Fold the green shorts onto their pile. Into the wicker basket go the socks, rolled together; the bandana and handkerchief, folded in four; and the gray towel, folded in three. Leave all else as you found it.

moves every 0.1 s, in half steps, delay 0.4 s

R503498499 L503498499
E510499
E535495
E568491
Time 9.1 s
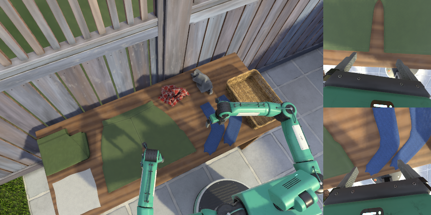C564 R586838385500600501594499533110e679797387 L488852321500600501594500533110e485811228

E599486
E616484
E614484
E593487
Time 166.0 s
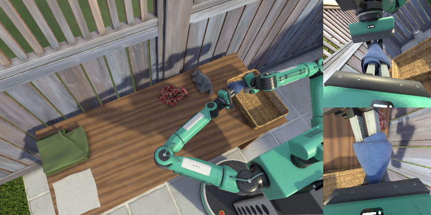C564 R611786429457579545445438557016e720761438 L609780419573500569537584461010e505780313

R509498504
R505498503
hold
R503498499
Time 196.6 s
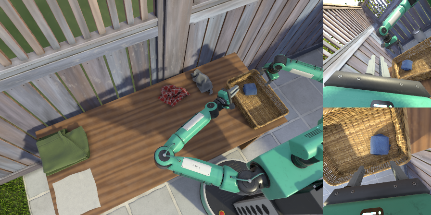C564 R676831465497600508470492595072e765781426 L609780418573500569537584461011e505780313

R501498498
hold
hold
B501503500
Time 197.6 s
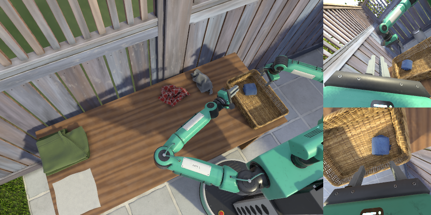C564 R674830464496600508472491596069e760780425 L607780418573501569536585461011e500780313

B524559501
B523557501
B521551501
B518544501
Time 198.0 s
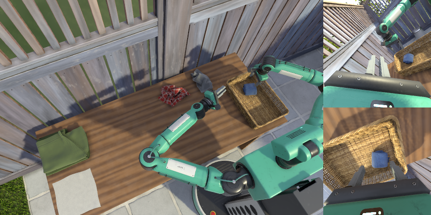C564 R650830463497600508472492596069e736780424 L583781417572500569537584461011e476780310

B514533501
B509522500
B504509500
hold
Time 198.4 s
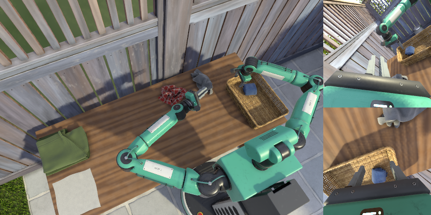C564 R625830461497600508472492595069e713780423 L558780415572500569537584461011e453780309

hold
hold
hold
hold
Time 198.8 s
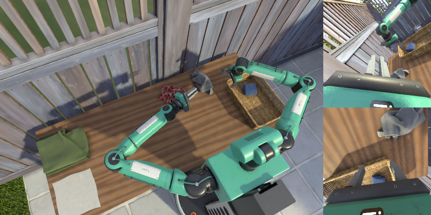C564 R616830460497600508471492595069e707780422 L549780414572500569537584461011e446780308

hold
hold
hold
hold
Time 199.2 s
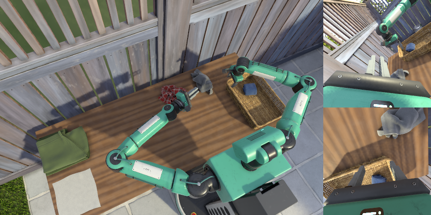C564 R617830460497600508471492595069e707780422 L550780414572500569537584461011e447780308

L499498497499500497500
L502498496495502493500
L504496496490502488500
L505492494488504485500
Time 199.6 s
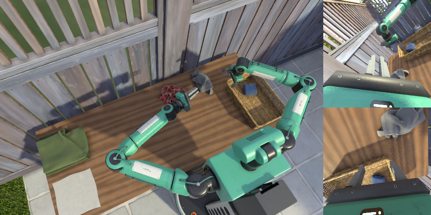C564 R617830460497600508471492595069e707780422 L550780414572500569537584461011e447780308

L508492493485506481500
L508490493480506477500
L508488493476506472500
L508484493472508466500
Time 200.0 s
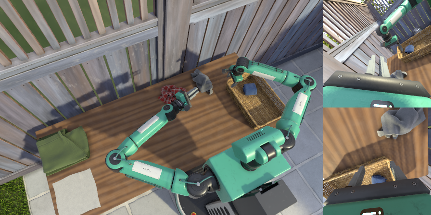C564 R617830460497600508471492595069e707780422 L551780414573499568541580456011e447781308

L509480491470510462500
L508476493467510459500e501500507
L505472494465510453500e501500507
L503470495461512449500
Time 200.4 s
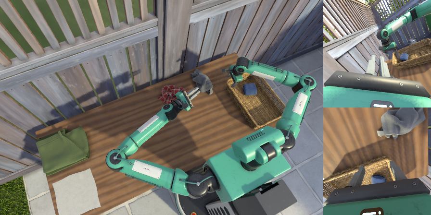C564 R617830460497600508471492595069e707780422 L552778413575497566551566445011e447781309

L502468496458512445500
L498464499457512443500e504508511
L492464503455514439500e505502512
L487458509453514434500e504504511
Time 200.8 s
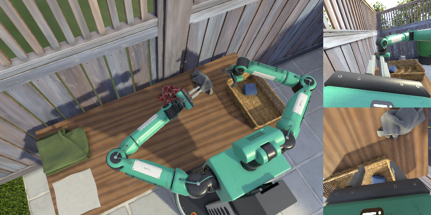C564 R617830460497600508471492595069e707780422 L554774412578489562562533429011e447782310

L480458512451516428500e504510511
L473462518452516427500e502506510
L466462523451516424500e504508511
L460466527448514420500e505512512
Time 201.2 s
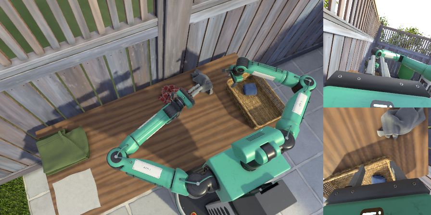C564 R617830460497600508471492595069e707781422 L553767412576476560558482420011e448783311

L453472532448514416500e504508511
L446482536449514414500e504508511
L441488542450512412500e504510511
L437502545451510410500e504514511
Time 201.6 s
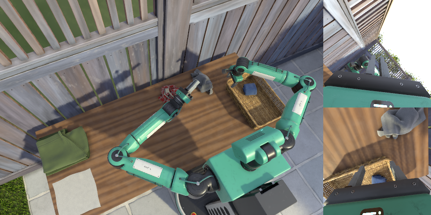C564 R617830460497600508471492595069e707780422 L547758418563458565518426435011e448785314

L435516545451508410500e505516512
L434528543452506409500e507514513
L435542541453502407500e505512512
L440554539453500407500e504508511
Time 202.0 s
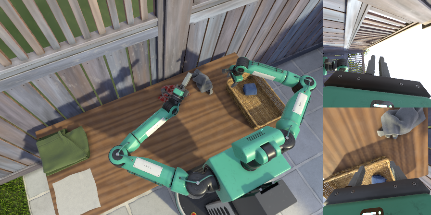C564 R617830460497600508471491595069e707780422 L537755425544452576467413464011e449786315

L444566537453498407500e505512512
L449578530454494410500e505510512
L456586520455490412500e507512513
L465594512455486412500e505510512
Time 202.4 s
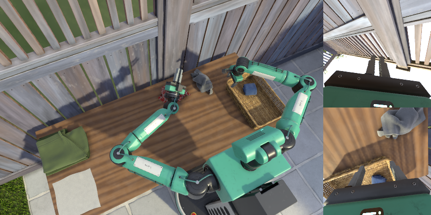C564 R617830460497600508471492595069e707780422 L521762436515464592412453495011e450789317

L471598503456482415500e505506512
L477602497455478417500e505508512
L481600488456472419500e508506515
L484598478455466421500e506500514
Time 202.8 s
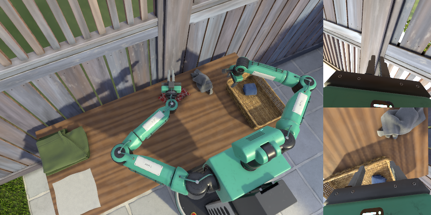C564 R617830460497600508471492595069e707780422 L511779442495494600402517496011e451791319

L488596471455462426500e506498514
L491590464455456430500e507498517
L495584457456452435500e507494517
L498574450457450443500e506498514
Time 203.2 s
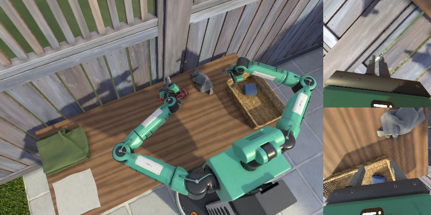C564 R617830460497600508471492595069e707780422 L506800441485532593431565467011e452792321

L500564446459450448500e508498515
L504556444458450454500e506494514
L506546443459450461500e507490517
L511534443461454467500e509494518
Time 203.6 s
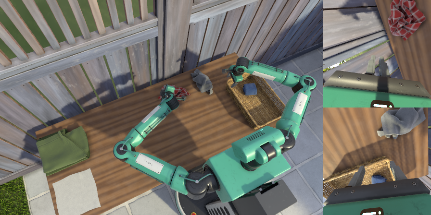C564 R617830460497600508471492595069e707780422 L504819434484568572484570430011e453792324

L511526443464456473500e508496515
L511518447466460478500e508496515
L511512452469466482500e505494512
L513508457473470487500
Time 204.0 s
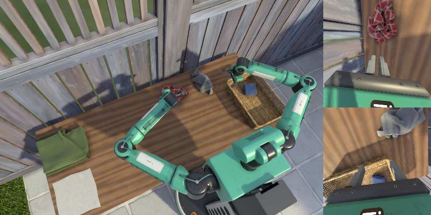C564 R617830460497600508471492595069e707781422 L505831423488590543532544416011e454790327

L510504462477474488500
L509500469479480492500
R499498497 L506500474483484494500
L506498479487488495500e504496506
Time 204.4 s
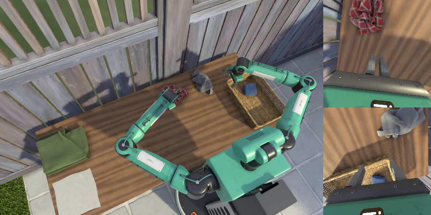C564 R617830460497600508471492595069e707781422 L508835412495598517560517422011e455789328

L503498486493492496500e504494506
L502498492496496498500
L500500496498498499500
hold
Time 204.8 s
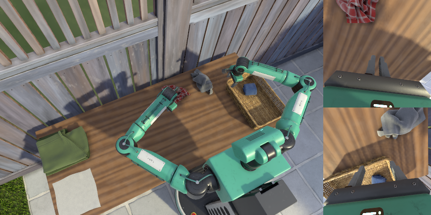C564 R617830460497600508471492595069e707780422 L510835406499600503572503431011e456789330

hold
hold
hold
L499498497
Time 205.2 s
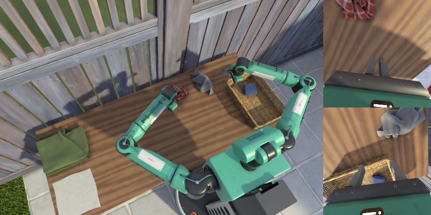C564 R617830460497600508471492595069e707781422 L510835405500600500574500433011e456789330

L497498496
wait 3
R490502497 L497502505
R476508499500498500496 L495506515500500500504
R455518500498496499500 L490516529
R439528501498494499496 L485522539500500500504
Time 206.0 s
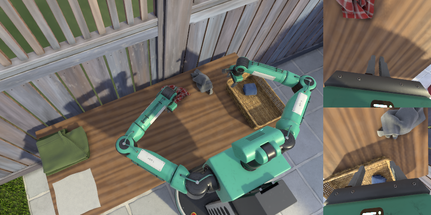C564 R617830460497600508471492595069e707781422 L510835405500600500574500433011e456789329

R428532502498494499500 L483528547
R425532502496494498496 L482528549502500501504
R423534502496494498500e422510530 L482528549
R424534500498494499496 L481528551502500501504e524508532
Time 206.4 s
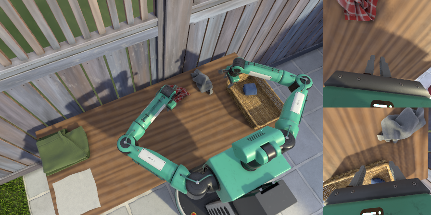C564 R608834461497600507469493595061e699782426 L508838411500600500574500432019e458790333

R422532499498494499500 L481528551
R421532501498494499496 L483526552500500500504
R423536502498494499500 L483530552
R423536502498494499496 L483528552502498501504
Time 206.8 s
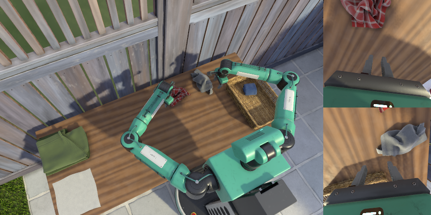C564 R592842462498600504465496593053e684784432 L504845422500600500574500432027e462793339

R423534502498494499500 L483528552
R423534502498494499496 L482526549502500501504
R428532502498494499500 L483526547
R435528501500494500500 L485524544
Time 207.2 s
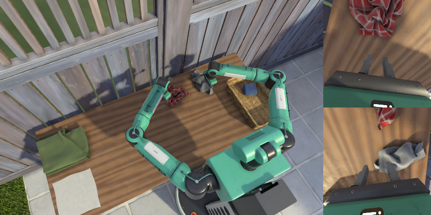C564 R575850462499600502460498592045e667788436 L500851434500600499574500433035e468795346

R451520500500496500500 L490518533
R469512500500498500500 L495510520
R486504497 L498502508
hold
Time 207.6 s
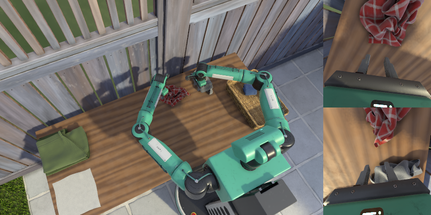C564 R560857463500600500456500590041e650793436 L496857445500600500574500433039e476797353

R501498498
hold
R501500498500498500500
R498504499500496500500 L501504498500498500500
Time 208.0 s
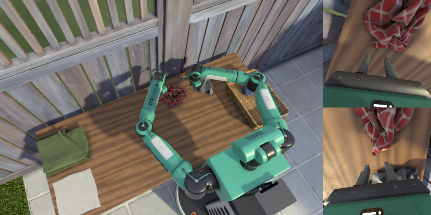C564 R555859463500600500455500590041e645794435 L495859448500600500574500433039e479798355

R496510500499492502497 L503512499500496500500
R493522501499488502500 L506522501500494500500e513508509
R491532500500482500500 L508532502501492498497e515512510
R488538501502480501500 L510538503501490498500
R487540503502480501500 L509542500500490500500
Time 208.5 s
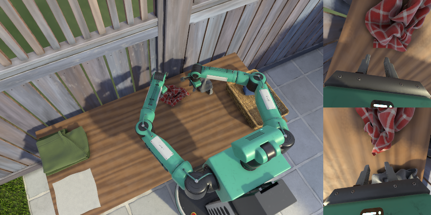C564 R555860463500600500454500589041e644795435 L495860448499600500575500433039e479799356

R489542499500484500500 L506540501500492500500
R492538498500490500497 L506536501500496500500
R496532498e485514495 L504532500
R499526497502498501500 L505528498
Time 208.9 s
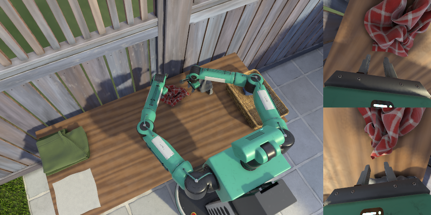C564 R553867464500600500443500582038e641799434 L497867449500600500579500438036e481802357

R499518497 L504518497
R499512497 L501510498
hold
hold
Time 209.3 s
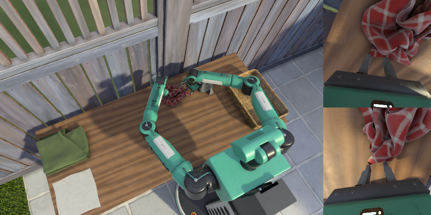C564 R551875464500600500437500578035e639802433 L498875449500600500580500440036e484806358

hold
L502498496
hold
R501500498 L501500498
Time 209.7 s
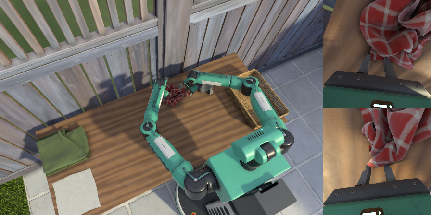C564 R551878464500600500437500578035e638803433 L498878449500600500580500440036e484807358

R501502498 L501502498
R501504498 L501504498
R501504498 L501504498
R500506496 L502504496
R500506496 L502506496
R501506498 L501506498
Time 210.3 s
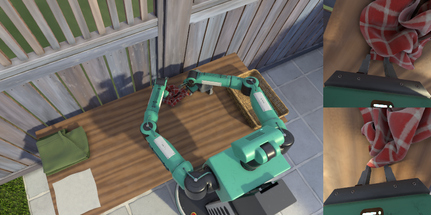C564 R551878464500600500437500578035e638803433 L498878449500600500580500440036e484807358

L501506498
R501506498498500499500
L501506498500498500500
hold
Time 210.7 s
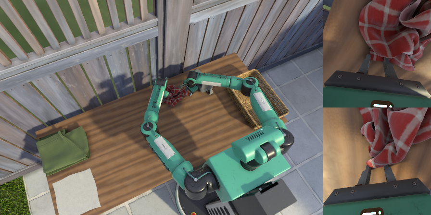C564 R551879464499600501437499578035e638804433 L498879449500600500580500440036e485808358

hold
R502506496498500499494 L501506498500500500492
R501506498 L502506496
R500506500498500499490 L503506495499500502493
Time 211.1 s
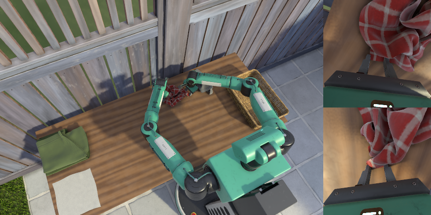C564 R551879464499600500437499578035e638804433 L498879449500600500581500441036e485808358

R499506502 L503504495
R499506502501500498492 L503504495500500500493
R499506502 L505506494500500500500
R500506500499498497495 L505504494500500500494
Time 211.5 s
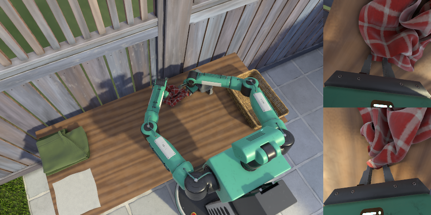C564 R551879464499600500437499578022e638804433 L498879449501600500581499441021e485808358

R499504502 L505504494
R499506502498500499495 L503506495499500502495
R499506502 L504506493
R499504502 L504504493
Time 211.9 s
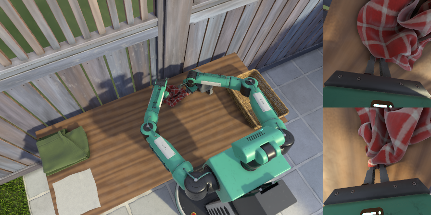C564 R550879465499600501437499578008e636804432 L499879448501600500581500441007e484808357

hold
R500506500 L502506496
hold
hold
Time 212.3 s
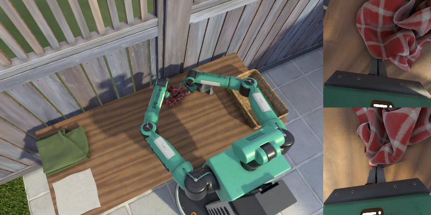C564 R550879465499600499437500578002e636804432 L500879448500600500581500441001e484808357

hold
R504500497 L500500496500498500500
R504494497 L500494496500496500500
R506482496501502498500 L499482493500492500500
R507468495 L500470491500488500500
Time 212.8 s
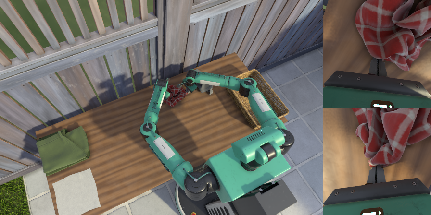C564 R549879466499600499437500578002e635804432 L500879448500600500581500441001e484808357

R508460493 L498460490500488500500
R508460493500502500500 L498460490500486500500
R507462495500504500500 L498460490500486500500
R507462495 L500460491499486502500
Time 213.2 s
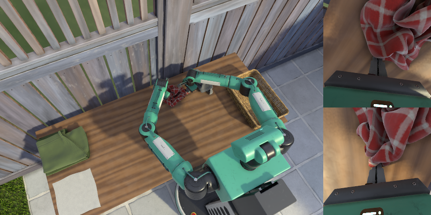C564 R550876466500600500438500578002e637803433 L500877447500600500584500445001e482807356

R507462495500502500500 L499462493500486500500
R507466495 L499466493500488500500
R507474495501502498500 L499474493500492500500
R504482496 L500482496500494500500
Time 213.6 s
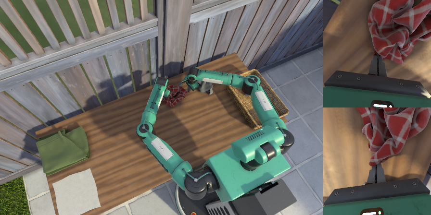C564 R551869465500600500439500579002e639800434 L499869446500600500588500453001e479805354

Re491494500 L502492496
hold
hold
hold
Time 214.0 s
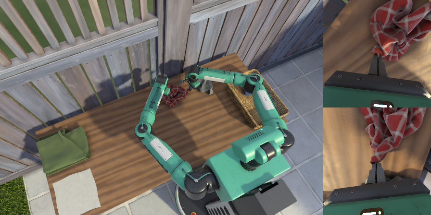C564 R553863464501600501440500580002e642797435 L499863445500600500592500460001e477802353

hold
hold
hold
hold
hold
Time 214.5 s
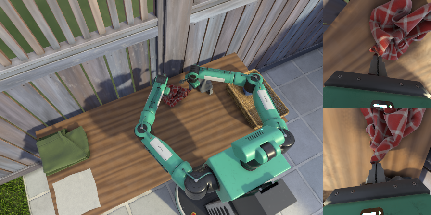C564 R553863464501600500440500580002e641796435 L499863445500600500592500460001e477802353

hold
hold
hold
hold
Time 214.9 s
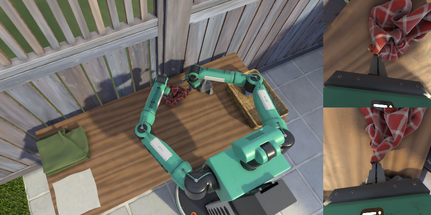C564 R553863464501600500440500580002e641796435 L499863445500600500592500460001e477802353

R502492496 L500492496500498500500
R504484493 L498484490502496501500
R507474490503502504500 L497474483502492501500
R509464487 L497466479504488502500e480484486
R512454486504504502500 L497454474504486500500
R512446481505504503500 L496446469506484501500
R514440480505506503500e520468505 L493440465506480501500
R514438480505506503500 L494440463506480501500
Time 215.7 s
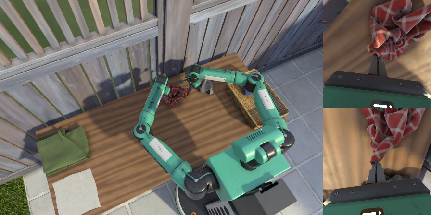C564 R553859463499600502441498581002e645794435 L499859442500600501593501464001e474800351

R514436480505504503500 L496438464506480501500
R514440480504504504500 L496438464506480501500
R514440480504504504500 L496438464506480501500e477472475
R517438479505504503500 L494438463505480503500
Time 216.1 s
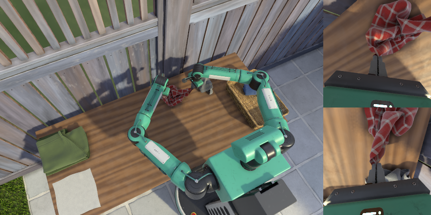C564 R556848459498600505444494583002e650788436 L498848436498600506597503477001e466795344

R515436479505504503500 L494438463505480503500
R514438480505506503500 L494440463504480500500
R515440479505506503500e516472499 L496438464506480501500
R514442476505504503500e514468498 L498440463506482501500
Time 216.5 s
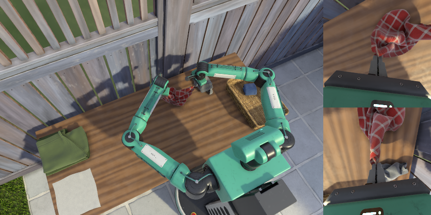C564 R559835456495599509446489584002e655782437 L497835429496599510599505491001e461790337

R515440474504502504500 L502440461506484501500
R517440471504502504500 L503440459504484500500
R518440469505502503500 L506440461504488500500
R517444466504502502500 L507442459504490500500
